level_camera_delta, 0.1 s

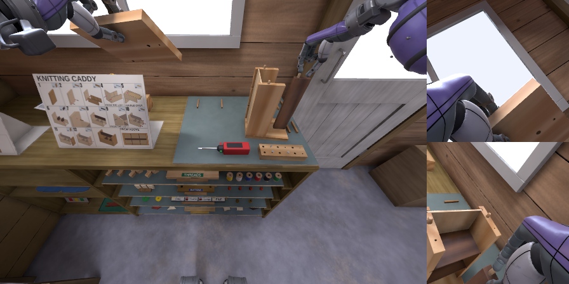R 306 200 491, -1 100 3, -48 -4 87, 6, tips 15 31 125, 16 60 125, 6 44 74, -10 40 66. L -198 67 373, 21 64 74, -18 77 -62, 12, tips 16 -33 125, 22 -60 125, 5 -59 124, -11 -43 56. Base. Head 1 49. Camera 501, 0 75 66, 100 0 0

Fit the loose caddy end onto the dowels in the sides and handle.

R501521499497500499502t500499500i499502501m500500499r500500500 L501499501500500500488t504463483i499516494m500518490r500500500 B500500500
